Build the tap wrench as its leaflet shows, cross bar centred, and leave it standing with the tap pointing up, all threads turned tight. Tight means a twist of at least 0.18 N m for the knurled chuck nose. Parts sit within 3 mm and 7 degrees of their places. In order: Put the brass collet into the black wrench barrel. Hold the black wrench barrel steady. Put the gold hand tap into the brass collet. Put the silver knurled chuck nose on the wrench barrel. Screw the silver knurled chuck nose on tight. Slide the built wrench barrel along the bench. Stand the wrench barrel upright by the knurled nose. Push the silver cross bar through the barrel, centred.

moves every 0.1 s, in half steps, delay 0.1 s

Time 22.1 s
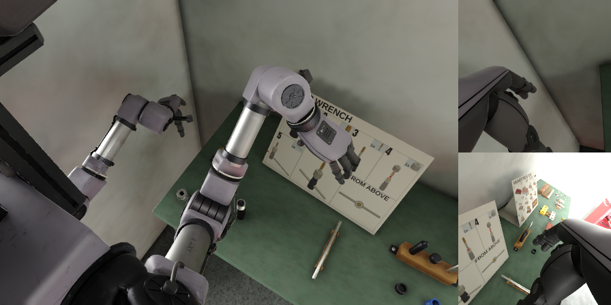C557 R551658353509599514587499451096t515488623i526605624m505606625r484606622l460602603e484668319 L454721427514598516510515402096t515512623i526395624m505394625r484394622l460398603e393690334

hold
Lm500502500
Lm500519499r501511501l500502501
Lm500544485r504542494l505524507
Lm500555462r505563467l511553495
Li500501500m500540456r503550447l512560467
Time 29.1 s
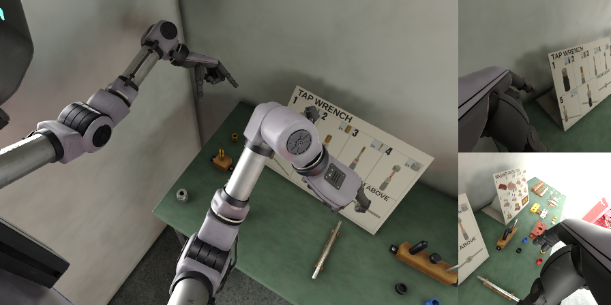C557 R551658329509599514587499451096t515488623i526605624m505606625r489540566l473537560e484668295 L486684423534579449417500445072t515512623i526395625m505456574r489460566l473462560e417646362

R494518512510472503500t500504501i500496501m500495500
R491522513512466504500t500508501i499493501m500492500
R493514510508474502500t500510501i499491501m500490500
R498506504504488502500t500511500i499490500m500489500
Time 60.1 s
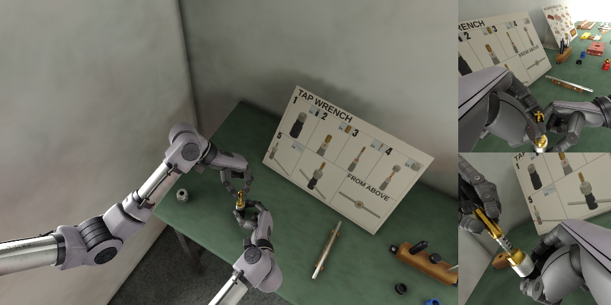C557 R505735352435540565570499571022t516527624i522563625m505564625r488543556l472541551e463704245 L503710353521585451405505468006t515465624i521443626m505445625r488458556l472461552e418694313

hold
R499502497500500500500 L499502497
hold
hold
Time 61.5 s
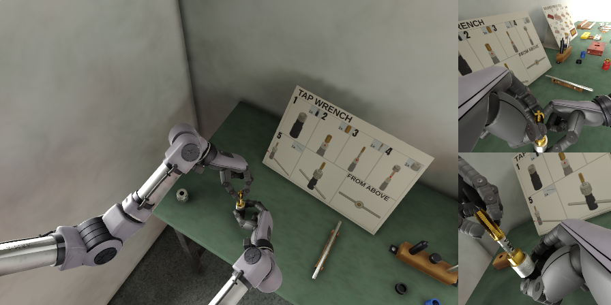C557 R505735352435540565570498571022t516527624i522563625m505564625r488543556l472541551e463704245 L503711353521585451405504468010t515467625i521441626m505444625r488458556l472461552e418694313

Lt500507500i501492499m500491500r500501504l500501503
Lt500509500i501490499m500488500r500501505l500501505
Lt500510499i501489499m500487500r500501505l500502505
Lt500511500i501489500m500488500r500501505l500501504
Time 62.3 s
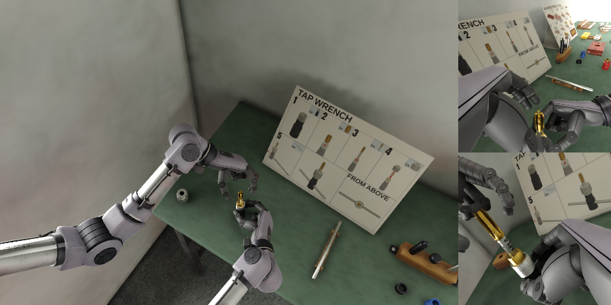C557 R505735352435540565570498571022t516527624i522563625m505564625r488543556l472541551e463704245 L503711353521585451405505468055t515489624i524419625m505419625r489460566l473462559e418694313

Lt500502500
Li500499500
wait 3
R499504497
R499506497
R497508496 L497492510
R498510495 L487474534
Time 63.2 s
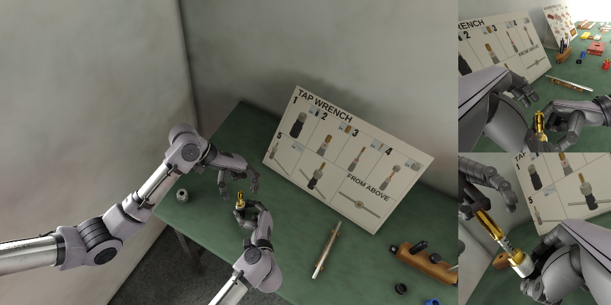C557 R505735352435540565570498571022t516527624i522563625m505564625r488543556l472541551e463704245 L503711353521585451405505468063t515493624i524415625m505415625r489460566l473463559e418694313

R497512496 L477462555
R497514496 L468470558500502500500
R498516495 L459490551497504501500
R496516494 L444518539497506501500
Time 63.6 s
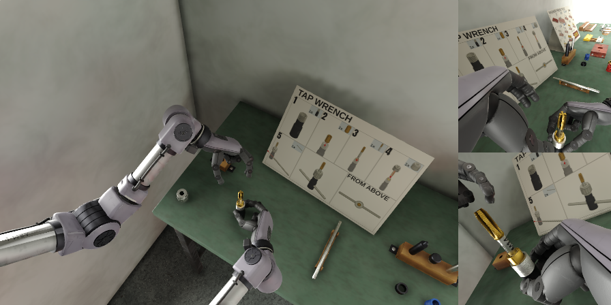C557 R505735352435540565570498571022t516527624i522563625m505564625r488543556l472541551e463704245 L498704364520585451405505469063t515493624i524415625m505415625r489460566l473463559e416690321

R496518494 L430542532497508501500
L423558524497508501500
Rt502539483m500480491 L422562521496508503500
L422564521496508503500
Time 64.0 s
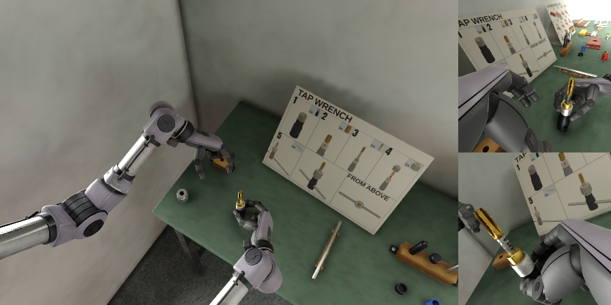C557 R505736352435539565570498571022t517527624i522563625m505564625r488543556l472541551e463704244 L483713371517584448403503474063t515493624i524415625m505415625r489460566l473463559e405693328

L421564523496510503500
L419566522496510503500
L425562520497508501500
L426564519497508501500
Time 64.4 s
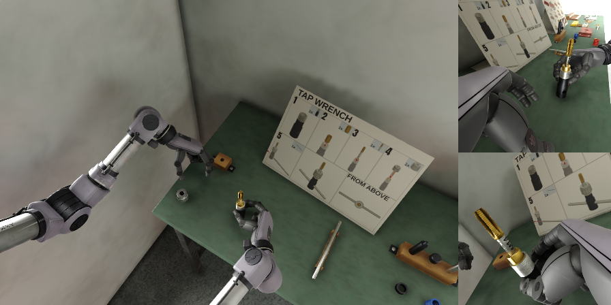C557 R505735352435539565570498571022t516527624i522563625m505564625r488543556l472541551e463704244 L467727376512583445402501481063t515493624i524415625m505415625r489460566l473463559e392696333

L434560511496508503500
L460550495
L484536483
L496518485500502500500
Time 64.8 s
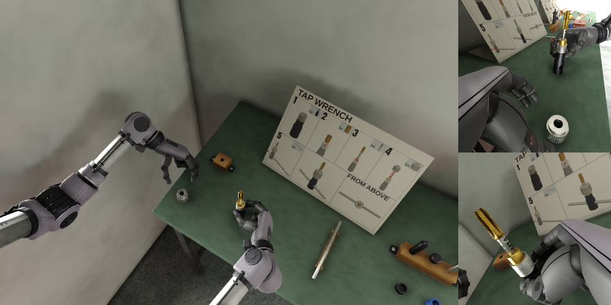C557 R505735352435539565570498571022t516527624i522563625m505564625r488543556l472541551e463704244 L456738377509582443401500485063t515493624i524415625m505415625r489460566l473463559e384698334

hold
L498500499
hold
hold
L500516482t500499500i500501500m500501500
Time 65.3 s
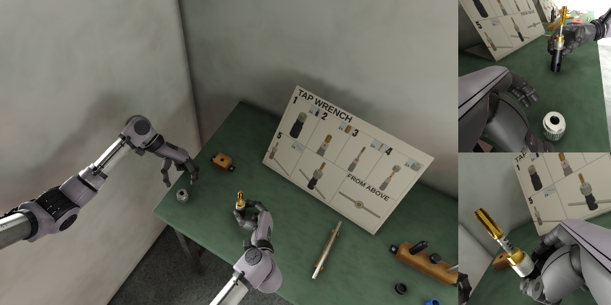C557 R505735352435539565570498571022t516527624i522563625m505564625r488543556l472541551e463704244 L455739376508582443401500486063t515493624i524415625m505415625r489460566l473463559e384699333

L502530465499498502500t500495500i500505500m500504500
Rt501539482 L504534462m500505500
L503526472t500495500i500505500m500505500
L501514485t500496500i500505500m500505500
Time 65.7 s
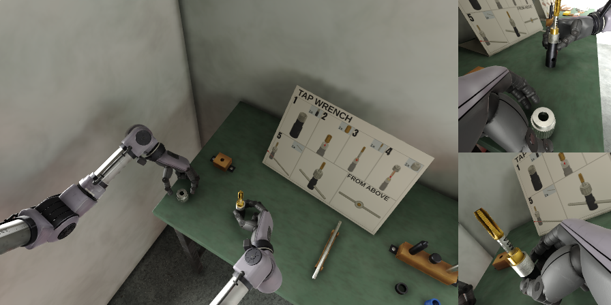C557 R505735352435539565570497571022t516527624i522563625m505564625r488543556l472541551e463704244 L456745370508582443401499485055t515489624i524419625m505419625r489460566l473463559e383702329

L497506492t500496500i500505500m500505500
Lt500496500i500505500m500505500
Lt500496500i500505500m500505500
Lt500496500i500505500m500505500
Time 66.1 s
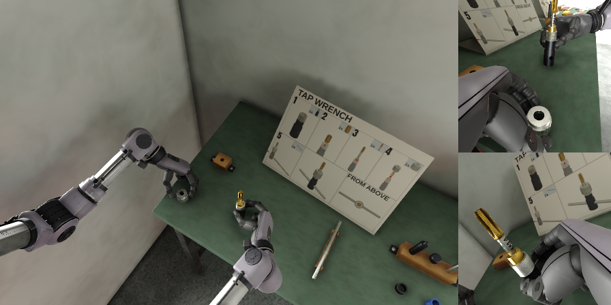C557 R505735352435539565570498571022t516527624i522563625m505564625r488543556l472541551e463704244 L456746369508582443401500485044t515484624i523425625m505425625r489460566l473463559e383704328

Lt500496500i500505500m500505500
Lt500496500i500505500m500505500
Lt500496500i500502500m500505500
Lt500495500i500499500m500505500
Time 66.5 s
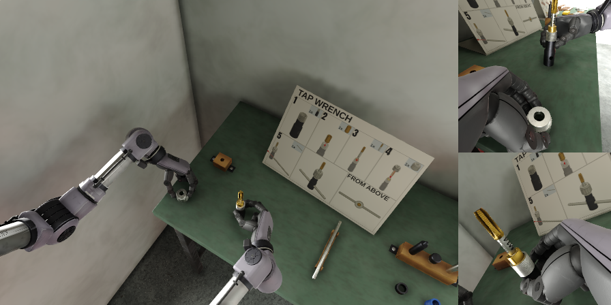C557 R505735352435539565570498571022t516527624i522563625m505564625r488543556l472541551e463704244 L456746369508582443401500485033t515479625i522430625m505431625r489460566l473463559e383703328

Lt500499500i500501500m500501500
Lt501492498i500505499m500503498r500500499l500500499
Lt501484496i499509498m500507497r500500497l500500498
Lt502479494i499511497m500509496l500500497
Lt502481495m500509497r500500497
L499496497t502481495i499511497m500510496r500500497l500500498
